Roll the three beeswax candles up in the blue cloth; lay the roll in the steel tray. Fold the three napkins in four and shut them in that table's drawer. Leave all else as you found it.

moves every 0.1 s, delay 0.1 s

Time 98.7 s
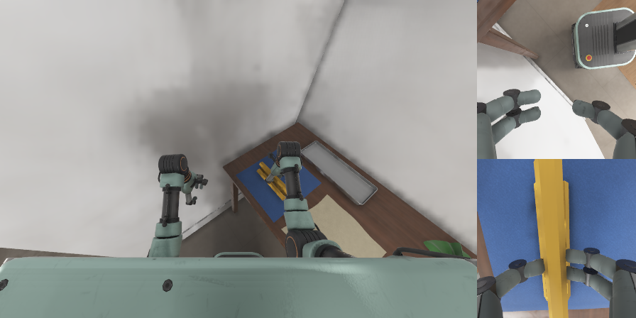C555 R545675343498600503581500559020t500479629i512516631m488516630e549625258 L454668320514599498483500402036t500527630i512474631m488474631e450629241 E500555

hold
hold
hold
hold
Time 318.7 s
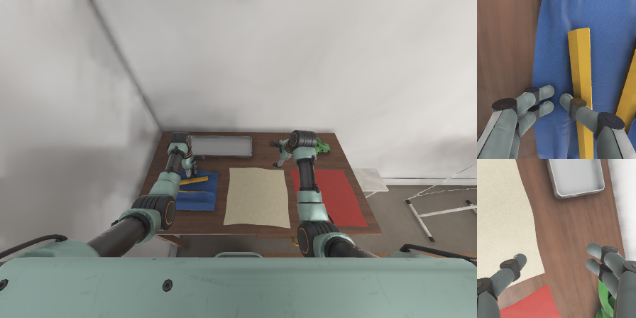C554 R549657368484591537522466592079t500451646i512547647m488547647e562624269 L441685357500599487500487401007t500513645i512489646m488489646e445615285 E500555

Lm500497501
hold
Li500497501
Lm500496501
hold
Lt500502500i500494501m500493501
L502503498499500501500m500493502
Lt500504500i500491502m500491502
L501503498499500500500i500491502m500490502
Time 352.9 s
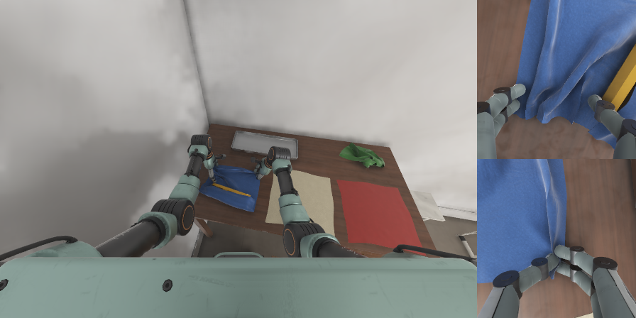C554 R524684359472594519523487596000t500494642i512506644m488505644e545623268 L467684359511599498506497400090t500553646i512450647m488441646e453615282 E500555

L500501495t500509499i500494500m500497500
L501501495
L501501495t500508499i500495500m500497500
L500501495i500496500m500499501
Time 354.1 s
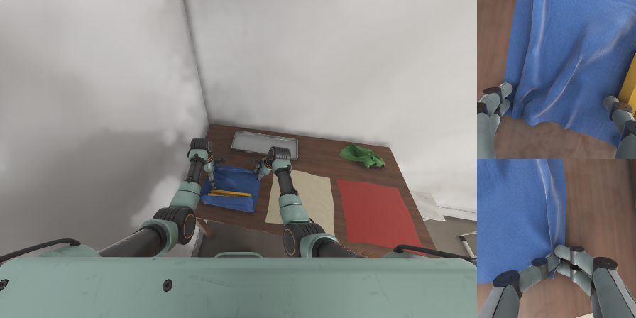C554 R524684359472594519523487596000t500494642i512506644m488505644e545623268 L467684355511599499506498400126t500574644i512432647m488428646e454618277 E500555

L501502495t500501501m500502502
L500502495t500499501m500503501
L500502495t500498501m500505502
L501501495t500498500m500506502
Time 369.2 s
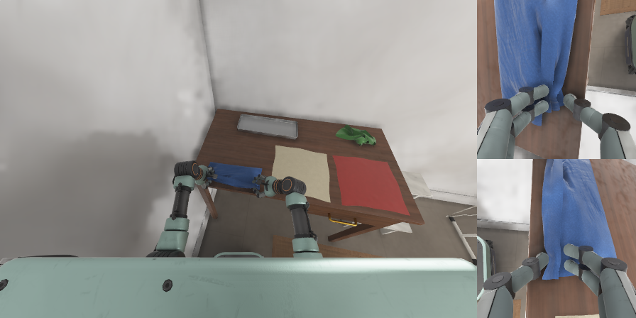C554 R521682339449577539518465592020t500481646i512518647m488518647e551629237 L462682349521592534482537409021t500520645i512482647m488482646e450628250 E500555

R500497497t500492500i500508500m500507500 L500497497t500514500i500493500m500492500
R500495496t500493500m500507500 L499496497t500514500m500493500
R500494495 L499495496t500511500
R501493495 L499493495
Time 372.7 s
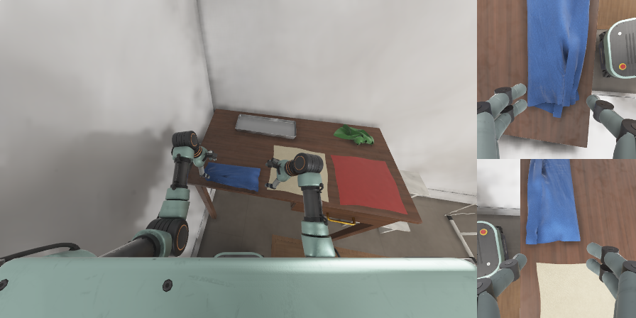C555 R534660342461587531518474595080t500451646i512548647m488548647e557629247 L463666356523597512482517403079t500549646i512452647m488453647e448622270 E500555

L484499497501499500500 B499490494
L483499496501498500500 B499488493
L484498496500498500500 B499486493
L483497495500498500500 B499485493
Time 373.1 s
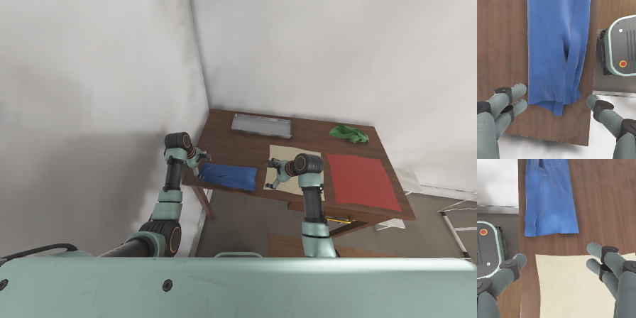C555 R536660341462587531518474595080t500451646i512548647m488548647e561629244 L457666354523596513484517403079t500549646i512452647m488453647e445623267 E500555

L482498495 B499484492
L480499494500498501500 B499484490
L478498493 B499485489
L477499493500498500500 B499486488
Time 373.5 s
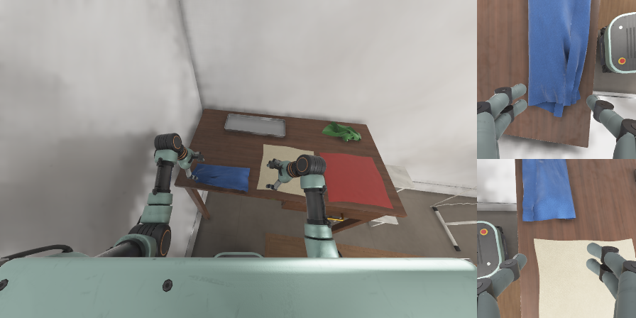C555 R537660339461587531518474595080t500451646i512548647m488548647e562629241 L447665351522596514487517402079t500549646i512452647m488453647e436624263 E500555

R501500499 L475500495500498500500 B500486488
L474502497500498500500 B499484488
L477502498500498501500 B499483488
L482501498500498501500 B499482488
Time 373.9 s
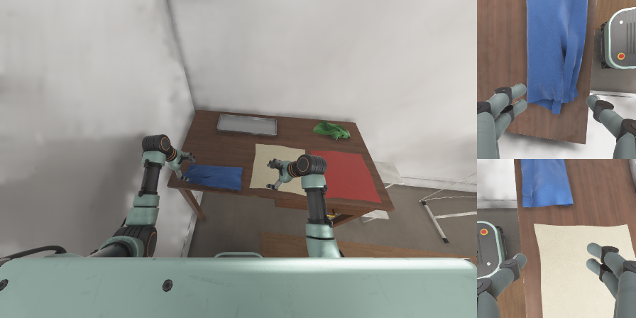C555 R540659341462587531518474595080t500451646i512548647m488548647e571630245 L440666352523596515490517402079t500549646i512452647m488453647e434624265 E500555

L484500497500498501500 B499483489
L479500495500498501500 B499484490
L474501494500498500500 B499486490
L474503495500498499500 B499486490
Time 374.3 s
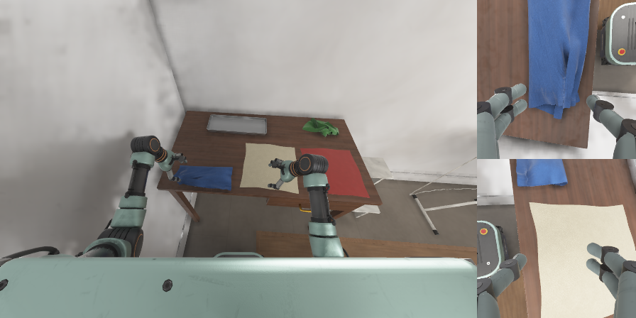C554 R540660343461587531518474595080t500451646i512548647m488548647e569630248 L429665352521596516493517402079t500549646i512452647m488453647e422622265 E500555

L479503498500498500500 B499487491
L481501497500498501500 B500487491
L481500494 B500487491
L481499492500499500500 B499488492
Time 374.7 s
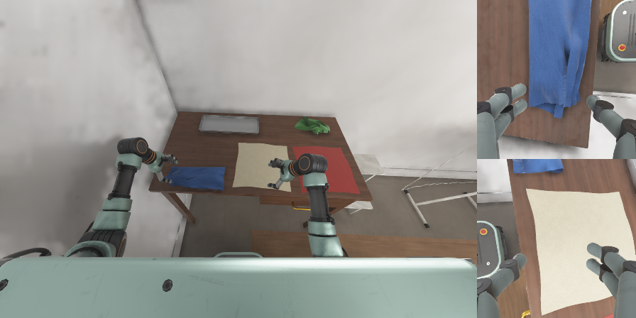C555 R540661342461587531518475595080t500451646i512548647m488548647e567629246 L417666349521596516496517402079t500549646i512452647m488453647e411619260 E500555

L482500493500498500500 B499489493
L485501494 B499490493
L488501496500499500500 B499491494
L491500498 B499493495
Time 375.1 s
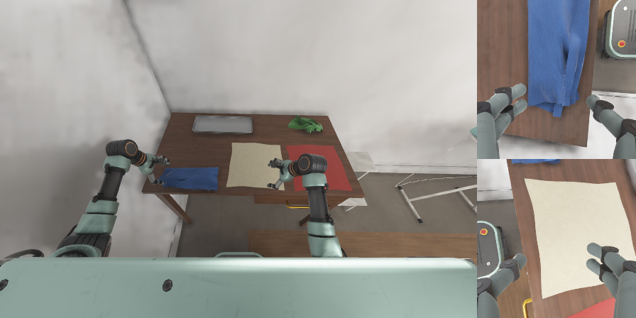C554 R540660342461587531518474595080t500451646i512548647m488548647e567630247 L410666347521596517499517402079t500549646i512452647m488453647e406616258 E500555

L492500497500499500500 B500494496
L494501497 B500495497
L496501498 B500497498
L499500498
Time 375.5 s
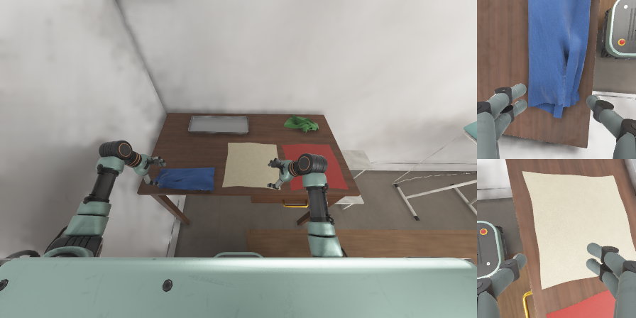C554 R540660342461587531518474595080t500451646i512548647m488548647e567630247 L407666346521596517500517401079t500549646i512452647m488453647e403615257 E500555

hold
hold
hold
hold
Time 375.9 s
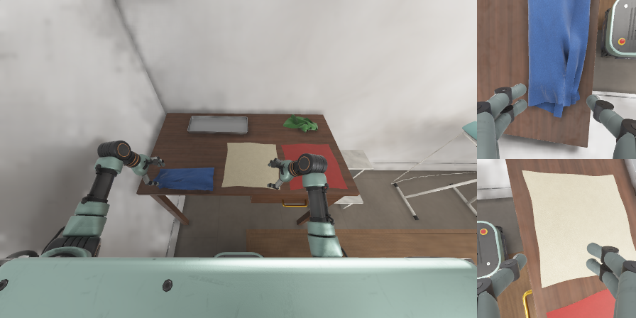C554 R540660342461587531518474595080t500451646i512548647m488548647e568630247 L406666346521596517500517401079t500549646i512452647m488453647e403615257 E500555

R505498499501500499500 L508500501499500501500t500502500i500497500m500497500
R508495500501500497500 L514500504498499503500t500505500i500495500m500494500
R510494501501499496500 L519501506498499504500i500495500m500495500
R511493501502499495500 L521502507497500504500
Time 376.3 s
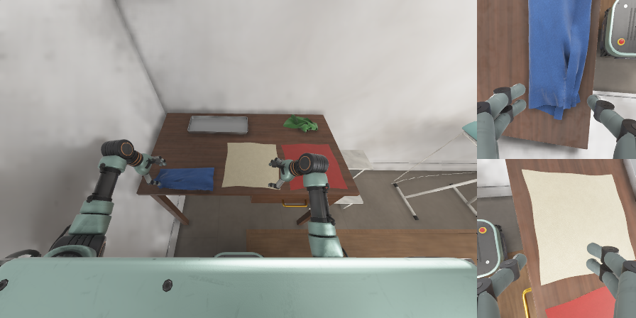C554 R542658343464588531517473595080t500451646i512548647m488548647e568629248 L410666348518597515500516401086t500552646i512449647m488449647e409617260 E500555

R511492501502499495500 L522502508496500504500
R511492501502499495500 L522502507496500505500
R512492501502499494500 L522502507497500505500
R513491501502500494500 L522503507497499505500
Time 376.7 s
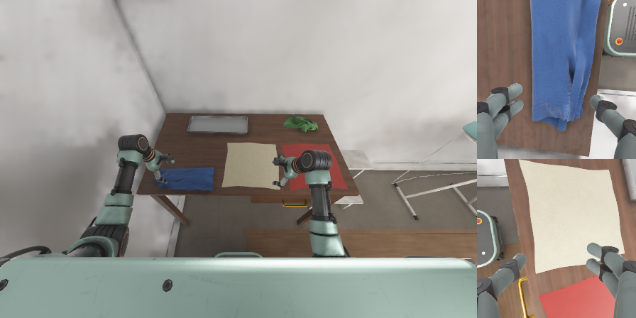C554 R546654343470589534514469594080t500451646i512548647m488548647e568629248 L418667351512599510500510401089t500554646i512447647m488447647e421620267 E500555

R513491501503500494500 L519503505497499505500
R514491501503499494500 L517503505497500504500
R513491501502499494500 L514505503497500503500
R513490502502499494500 L513505503498500503500
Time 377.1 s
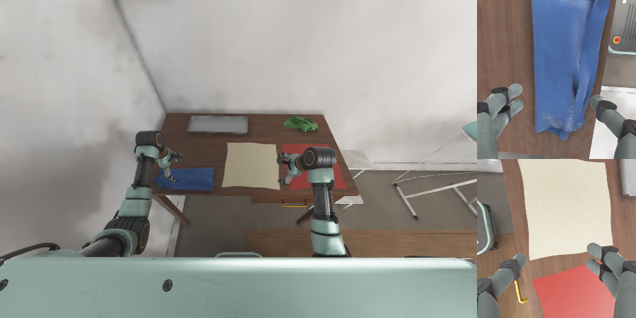C554 R551650344479591536510465593080t500451646i512548647m488548647e569629250 L426668354506600505500505400089t500554646i512447647m488447647e431621272 E500555

R513491501502499494500 L511506502499500502500
R513492501503499494500 L510507502499500501500
R512492501503499494500 L510508502499500502500
R512492501502500494500 L510509502499500502500
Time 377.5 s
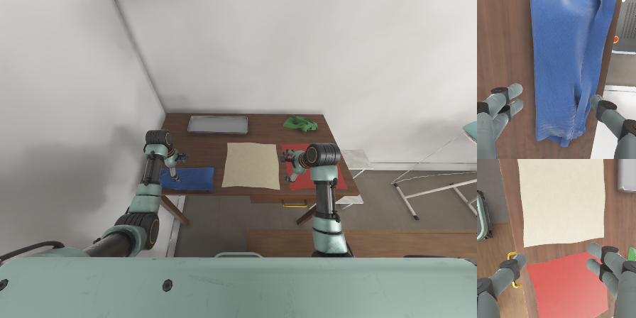C554 R555645345486591539505461592080t500451646i512548647m488548647e570629251 L430671355503600503500503400089t500554646i512447647m488447647e436621274 E500555

R512493501502500495500 L509509501498500501500
R511494501502499496500 L508508501499500501500
R510496501501499496500 L507506501499500502500
R509496501501500497500 L507505500
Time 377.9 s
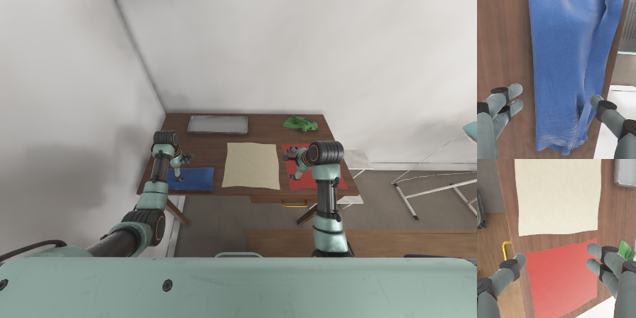C555 R559642345493591541501459591080t500451646i512548647m488548647e570629252 L433675356501600501500501400089t500554646i512447647m488447647e440620276 E500555

R506498500501500498500 L504503500
hold
L501500499
hold
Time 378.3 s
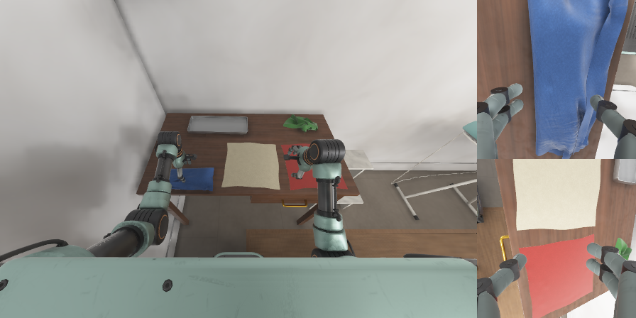C554 R560641346495591542500458591080t500451646i512548647m488548647e570629252 L434676356500600500501500400089t500554646i512447647m488447647e440620277 E500555

hold
hold
R504502500 L502501499
R505503500 L503502499
R505503500
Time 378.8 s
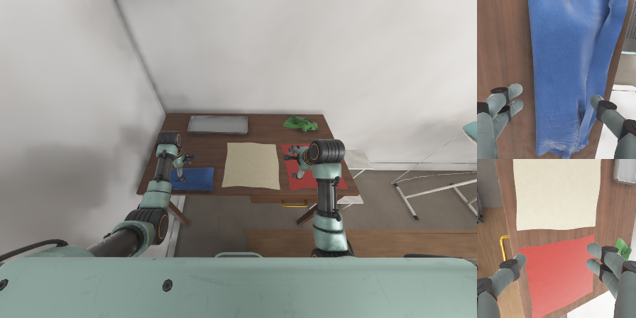C555 R561641346495591542500458591080t500451646i512548647m488548647e570629252 L434676356500600500501500400089t500554646i512447647m488447647e441620277 E500555

hold
hold
L501503500t500496500i500502500m500502500
L501507500t500494500i500501500m500501500
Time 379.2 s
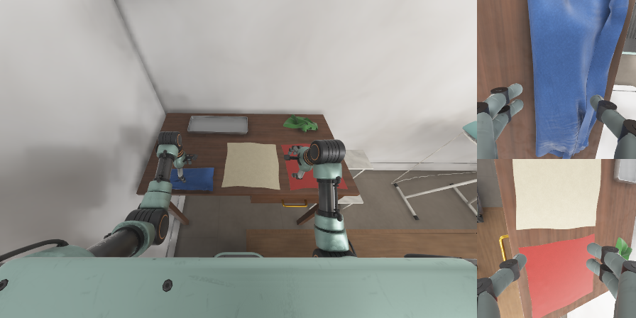C554 R561641346495591542500458591080t500451646i512548647m488548647e571629252 L434676356500600500501500400089t500554646i512447647m488447647e441620277 E500555

L501509500500501500500t500489500i500505500m500505500
L501510500t500501500i500501500m500501500
L501509500t500496500i500505500m500505500
L501508499t500504500i500501500m500501500
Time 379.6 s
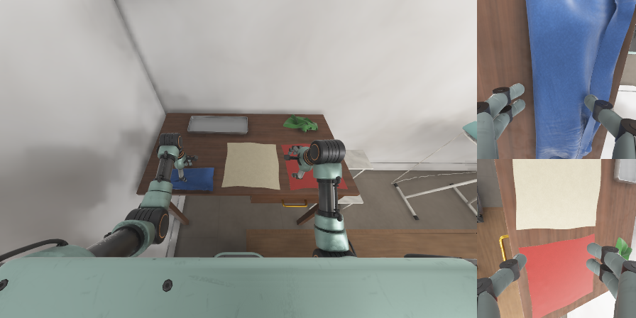C555 R561641346495591542500458591080t500451646i512548647m488548647e571629252 L434680357500600500500500400080t500547646i512450647m488450647e441620277 E500555

L501506499t500497500i500505500m500505500
L501505499t500503500i500499500m500499500
L501504499i500499500m500499500
L501504499
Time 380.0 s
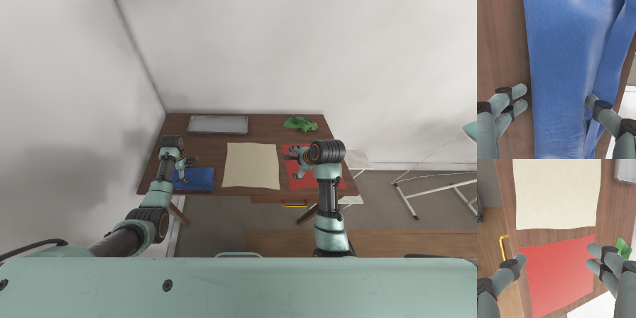C554 R561641346495591542500458591080t500451646i512548647m488548647e571629252 L434683357500600500500500400079t500549646i512452647m488452647e441620277 E500555

L501504499
L501504499
L501503499
L502502499
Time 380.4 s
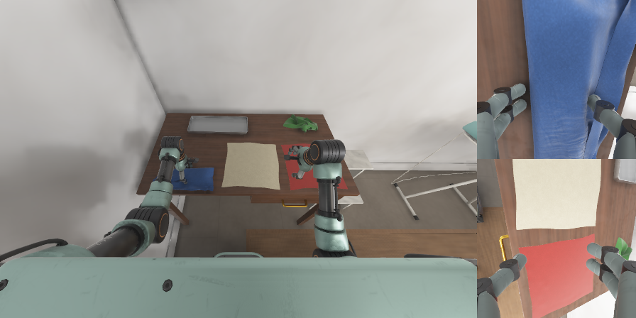C554 R561641346495591542500458591080t500451646i512548647m488548647e571629252 L434684357500600500500500400081t500550646i512452647m488452647e441619278 E500555

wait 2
L501501499
hold
Lt500499500
hold
Lt500497500i500501500m500501500
Lt500493500i500504500m500504500
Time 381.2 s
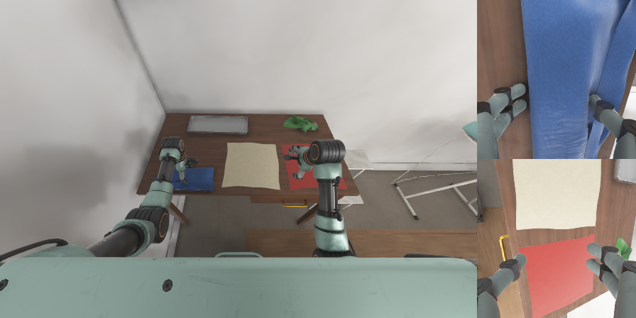C554 R561641346495591542500458591080t500451646i512548647m488548647e571629252 L434684357500600500500500400080t500549646i512452647m488452647e441619278 E500555

Lt500498500i500501500m500501500
Lt500495500i500503500m500503500
Lt500501500i500501500m500501500
Lt500498500i500503500m500503500
Lt500499500i500501500m500501500
Lt500498500i500502500m500502500
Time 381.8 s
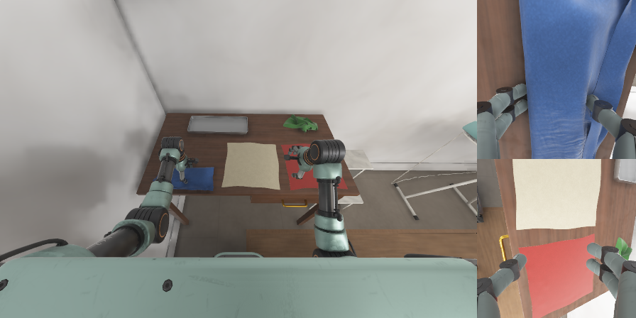C554 R561641346495591542500458591080t500451646i512548647m488548647e571629252 L434684357500600500500500400074t500547646i512455647m488455647e441619278 E500555

Lt500494500i500505500m500505500
Lt500490500i500507500m500507500
Lt500490499i500508499m500507499
Lm500507499
Lt500490499
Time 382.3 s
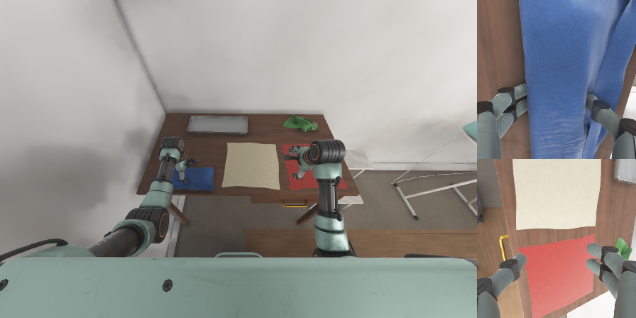C555 R561641346495591542500458591080t500451646i512548647m488548647e571629252 L434685357500600500500500400071t500545646i512457647m488457647e441619278 E500555

Lt500490499i500508499m500508499
Lt500490499i500508500m500508500
hold
hold
